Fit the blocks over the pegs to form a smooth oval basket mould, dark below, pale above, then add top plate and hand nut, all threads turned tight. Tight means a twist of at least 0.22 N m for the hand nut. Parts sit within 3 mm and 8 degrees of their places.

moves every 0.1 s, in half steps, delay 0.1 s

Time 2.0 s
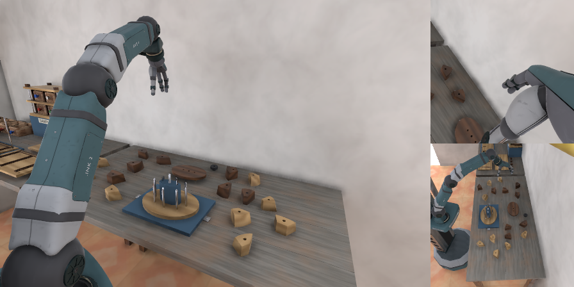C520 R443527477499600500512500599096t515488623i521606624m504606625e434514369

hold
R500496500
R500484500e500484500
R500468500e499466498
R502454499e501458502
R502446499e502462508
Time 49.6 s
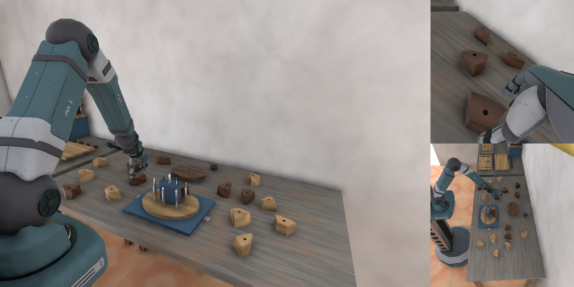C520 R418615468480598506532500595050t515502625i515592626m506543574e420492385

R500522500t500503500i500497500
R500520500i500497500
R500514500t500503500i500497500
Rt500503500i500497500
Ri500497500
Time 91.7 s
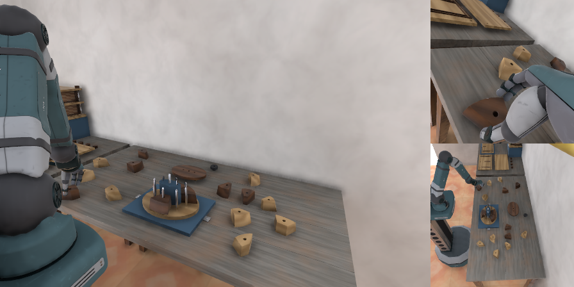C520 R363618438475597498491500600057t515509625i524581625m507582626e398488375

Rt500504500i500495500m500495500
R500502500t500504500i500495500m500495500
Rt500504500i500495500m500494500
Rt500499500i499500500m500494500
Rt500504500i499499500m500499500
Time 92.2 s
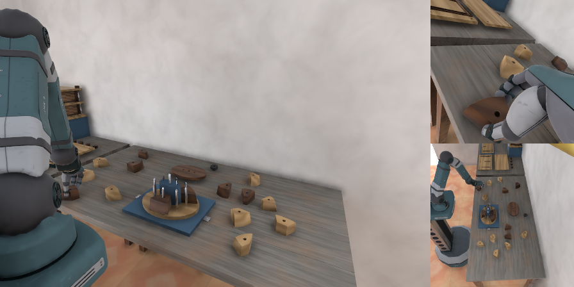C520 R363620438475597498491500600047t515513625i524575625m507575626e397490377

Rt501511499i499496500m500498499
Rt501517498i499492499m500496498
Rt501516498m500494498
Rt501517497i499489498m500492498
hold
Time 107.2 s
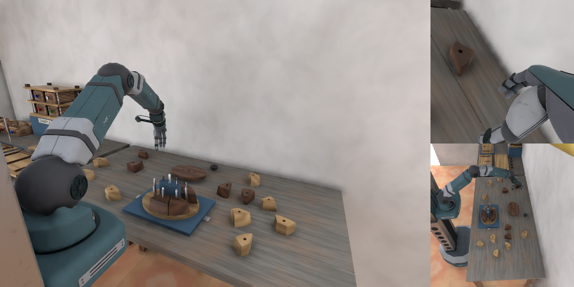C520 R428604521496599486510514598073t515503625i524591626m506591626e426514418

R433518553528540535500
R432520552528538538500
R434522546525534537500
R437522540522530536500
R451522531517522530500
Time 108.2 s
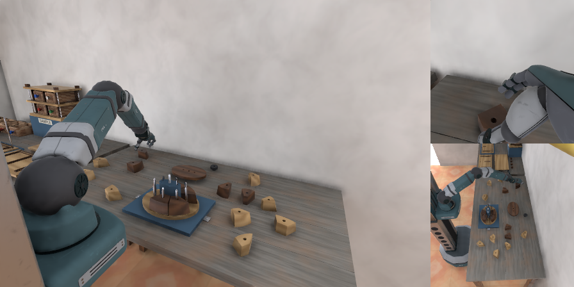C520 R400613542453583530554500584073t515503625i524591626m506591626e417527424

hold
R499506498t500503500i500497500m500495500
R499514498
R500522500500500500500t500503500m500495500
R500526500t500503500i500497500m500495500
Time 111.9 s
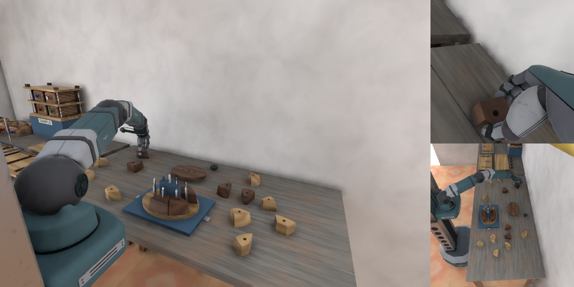C520 R400620543489599501505499600046t516513625i524575625m506574625e415542428

R496500500501470479500
R496500500501472479500
R496500500502472481500
R496500500503474483500
R496500497503480487500
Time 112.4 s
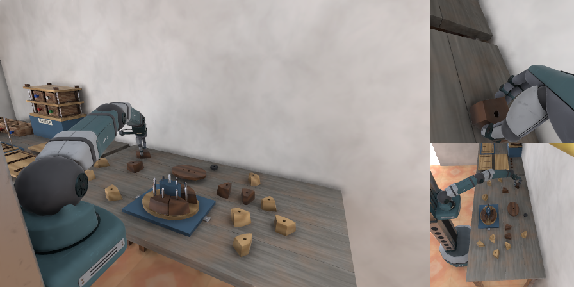C520 R399620543509600502479500598046t516512625i524574625m506573626e413545429

R497500499503488492500
R500500500502494495500
hold
R500500500500500500500
hold
Rt499508499m500495498
Rt499513498i500495499m500493497
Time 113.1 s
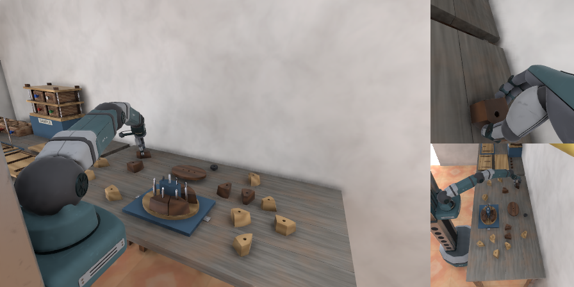C520 R399620542514599504471500596046t516512625i524574625m506573626e413545429

Rt500517498i500493499m500491497
hold
R502498499t501517498i499492499m500489497
R502492499
R500486500
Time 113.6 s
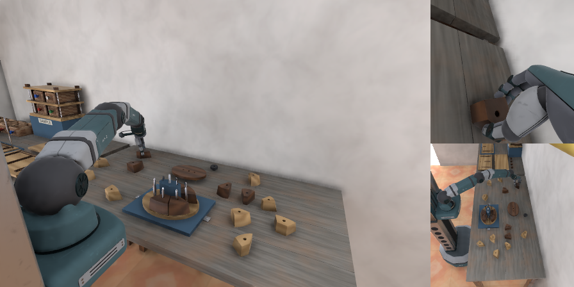C520 R399620542514599504471500596043t515514625i524572625m506572626e413544429

R500476500
R500466500
R502462499
R500462500
R500472500
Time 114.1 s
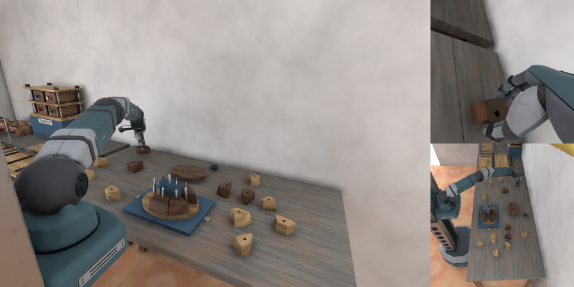C520 R399612542514599504471500596043t515514625i524572626m506572626e413540428

R500480500
hold
hold
hold
B499500500
B490500500
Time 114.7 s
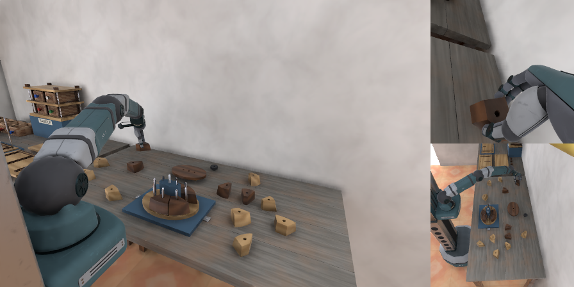C520 R399609543514599504471500596043t515514625i524572626m506572626e413538427

B475500500
B460500500
B453500501
B455500501
B465500501
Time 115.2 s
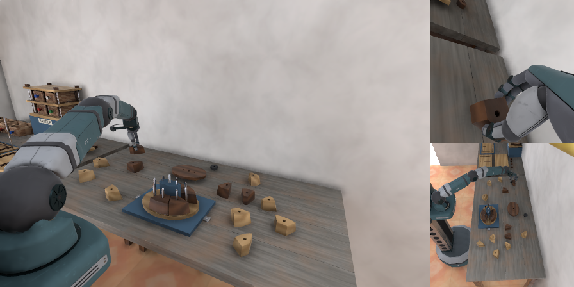C520 R394609529514599504471500596043t515514625i524572626m506572626e408539414

B482500500
hold
hold
hold
hold
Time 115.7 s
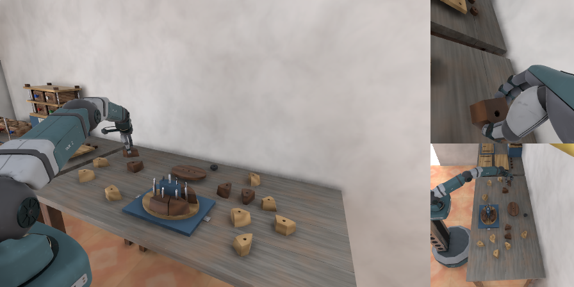C520 R390609520514599504471500596043t515514625i524572626m506572626e404539405

hold
hold
R506496495497506504500
R514490488495512507500
R526484480490522512500
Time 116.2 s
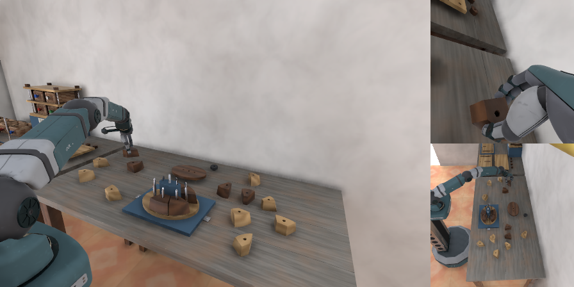C520 R391609520513599503472501596043t515514625i524572626m506572626e404538405

R536482473486532516500
R545480464481540520500
R553480458480548523500
R554482456478552524500
R555484453478552522500
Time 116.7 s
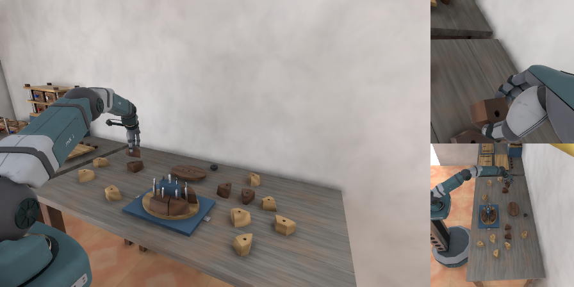C520 R400604511495599488502512599043t515514625i524572626m506572626e409529402

R552486452478552520500
R552486452478552520500
R549488451479554517500
R549488449479554517500
R547488446480554514500
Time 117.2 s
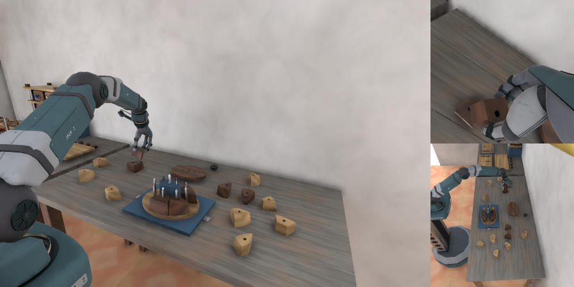C520 R412600498468592479544534583043t515514625i524572626m506572626e416519398

R545488447480556514500
R542488446479556512500
R542486446478556511500
R540486445480556510500
R537488444479556508500
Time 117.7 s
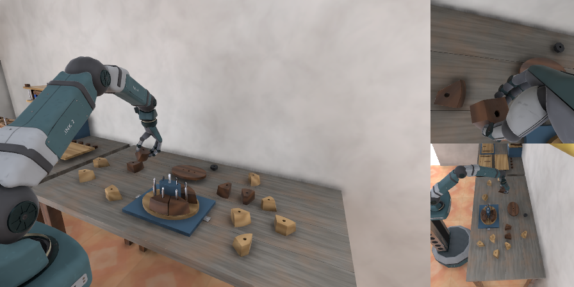C520 R423597484447584485573553543043t515514625i524572626m506572626e421510392

R534488443479554506500
R534486443479554503500
R532486442479556503500
R529486441479556502500
R526486440478556500500
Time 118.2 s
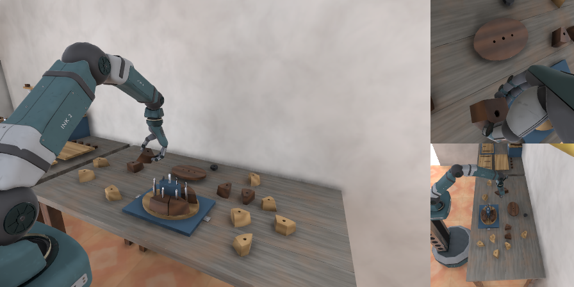C520 R432593469439579501579561491043t515514625i524572626m506572626e425503386

R524486441477556498500
R522486440476556496500
R520484441475554495500t502518497i498493498
R519484439475554495500
R516484438474554493500
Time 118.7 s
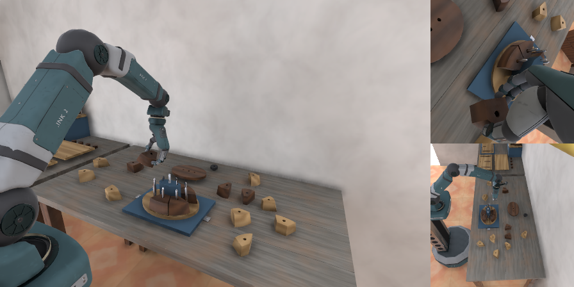C520 R439589453446583515562552441043t516514625i524572625m506572626e427497380

R513484440473552491500
R511484441472552489500
R511486441472552485500t499517498m501489497
R509486442472550485500
R507488443470548484500
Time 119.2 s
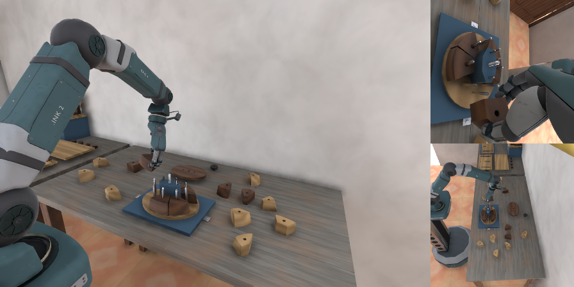C520 R444586437463591517528528408043t517514625i524572625m506572626e428493375

R507492445471546481500
R505504451473540482500
R503514461479532486500
R501524475484520490500
R500526487490512494500
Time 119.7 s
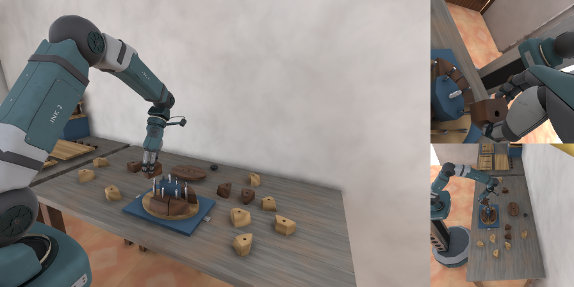C520 R447586423483598505492504400043t516513625i524572625m506572626e429492373

R499522494
R499516498
hold
R500502500
hold
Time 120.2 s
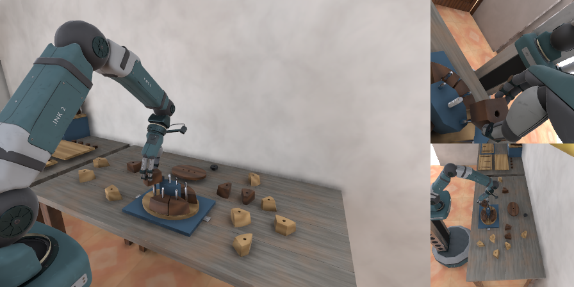C520 R447591421486599501487500401043t516513625i524572625m506572626e430494375

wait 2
R497502499499502498500
R496504500500502496500
R494506501500502496500
R496508500501502497500
R497512499499502498500
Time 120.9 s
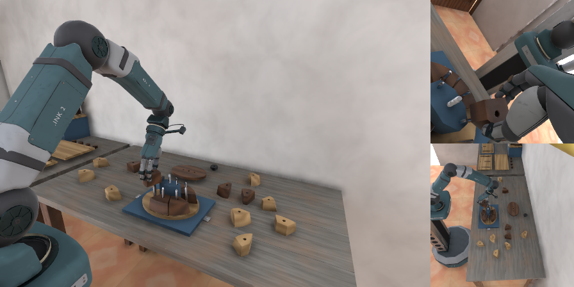C520 R446592421488599502485500401043t516513625i524572625m506572626e430494375

R500512500
R501510502
R502510499
R502512499
R500512500
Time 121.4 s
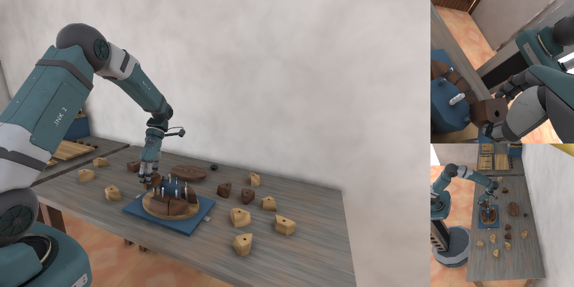C520 R446595421489599501485500401043t516513625i524572625m506572626e430495377

R500512500
R500510500
R502510499
R500512500
R500512500
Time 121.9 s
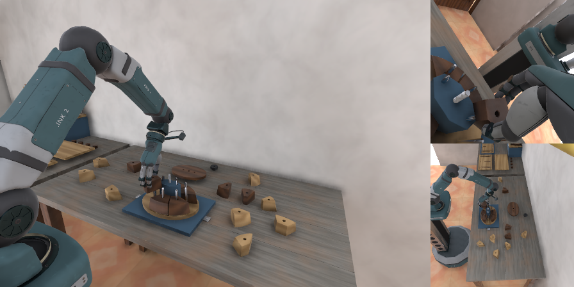C520 R446598421489599501484500401043t516513625i524572625m506572626e430496378

R500512500
R500512500t498518497i498494499m500489496
R500512500
R500512500
R500512500
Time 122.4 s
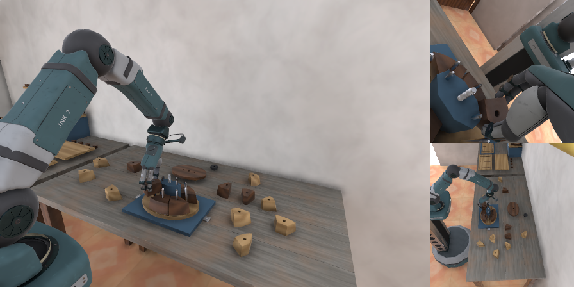C520 R446601421489599501484500401043t516514625i524572625m506572626e431498379

R500512500501498502500
R500512500502496504500
R498498501500502500500
hold
hold
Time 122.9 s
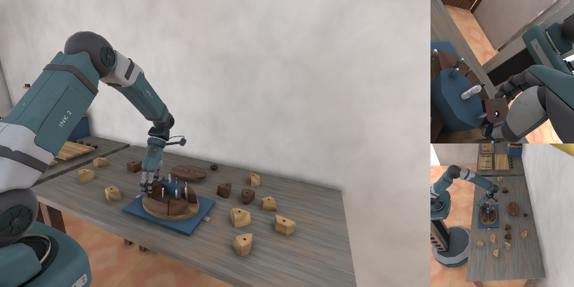C520 R446602421488599501485500401044t516513624i523572625m506572625e431498380

R497500499500500500500
hold
hold
R496502502502500499500
R495504503504500498500
R497502504503496501500
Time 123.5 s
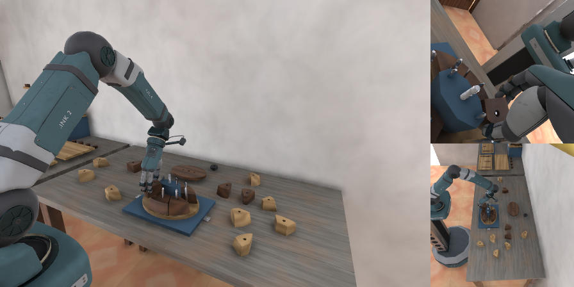C520 R446603421489599502484500401044t516513624i524572625m506572625e431498380

R501502502501492506500
R504502503501490511500
R505502502503490510500
R503500501501492506500t497517497
R499500503
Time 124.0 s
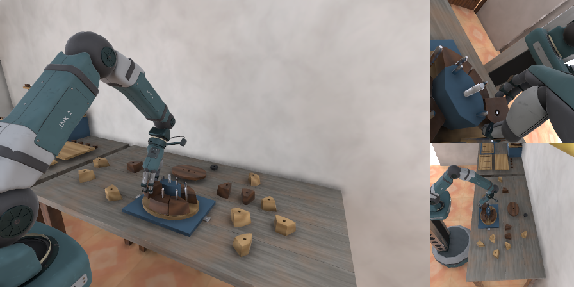C520 R447603421484599502490501400043t516514624i524573625m506572626e432498380

R496500502500502496500
R495500503500508491500
R493500504498508492500
R493500504499506494500
R495500503500504496500
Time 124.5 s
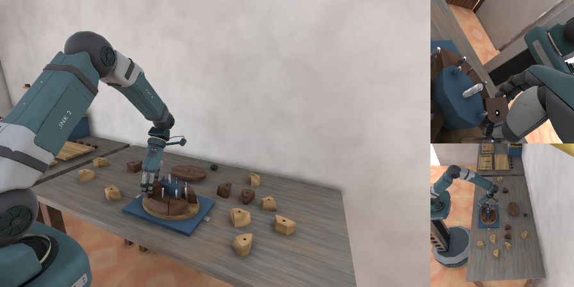C520 R446603421487599502487501401043t515514624i524573625m506572626e431498380

hold
hold
hold
R496504502
R498506501499498503500
R498510501498494505500
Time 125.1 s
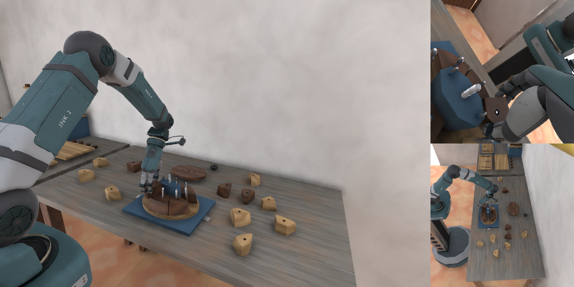C520 R446603421488599503485501401043t516514624i524573625m506572626e431498380

R501512502499492507500
R501512502499492507500
R501512502500490509500
R501512502500490509500
R498500501499502498500
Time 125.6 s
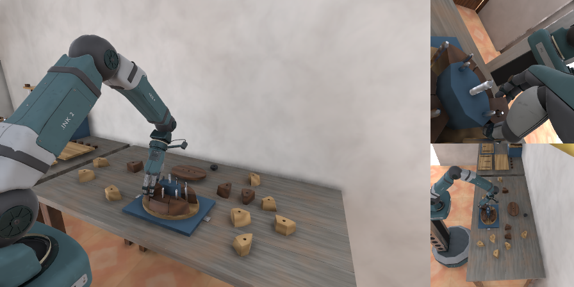C520 R447605421481598502492500400043t515514624i523573625m506572626e432500381

hold
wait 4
R496498502
Rt501517498
hold
hold
